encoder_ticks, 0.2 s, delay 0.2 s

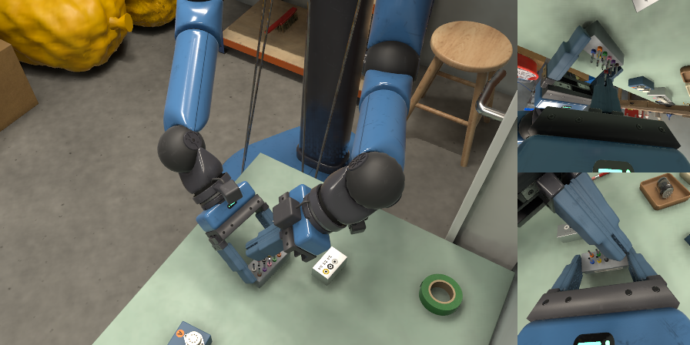R joints -29 47 29 52 -52 103, 620 246 24, 12 78 -62, 99 -15 0, 77. L joints 18 23 83 43 -89 -66, 638 242 71, 42 -57 -70, 81 59 0, 2. Torso joints 672. Camera 976 480 744, -53 -37 -76, -55 84 -2
1715,2579,2383,2643,1460,3222,77,2257,2308,2995,2533,1030,1296,2,672

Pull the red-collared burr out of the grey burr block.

1715,2581,2379,2644,1461,3221,66,2259,2317,3026,2534,1000,1322,0,672
